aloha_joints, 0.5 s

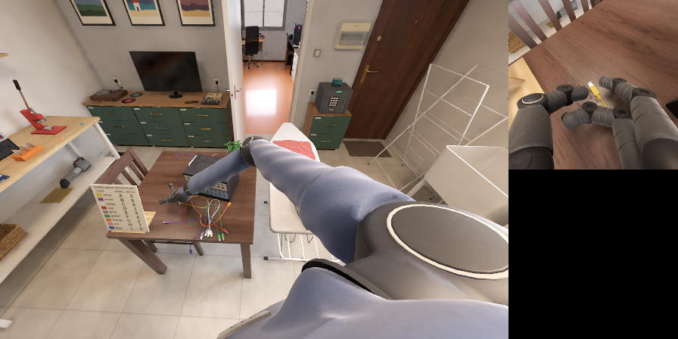R joints 70 15 -119 63 -5 -24 -145, 1025 26 794, 69 29 -66, 19 -96 -22, 0, tips 0 -19 162, 15 19 178, -15 -25 119. Torso joints 912. Base. Camera 129 -49 1732, 61 -39 -69, -54 -84 0
[1.218, 0.265, -2.084, 1.106, -0.088, -0.426, -2.533, 0.00, 0.000, -0.019, 0.162, 0.015, 0.019, 0.178, -0.015, -0.025, 0.119, 0.912, 0.000, 0.000, 0.000]

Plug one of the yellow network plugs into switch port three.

[1.205, 0.250, -2.087, 1.066, -0.081, -0.389, -2.537, 0.00, 0.000, -0.018, 0.163, 0.015, 0.018, 0.178, -0.015, -0.025, 0.119, 0.912, 0.000, 0.000, 0.000]
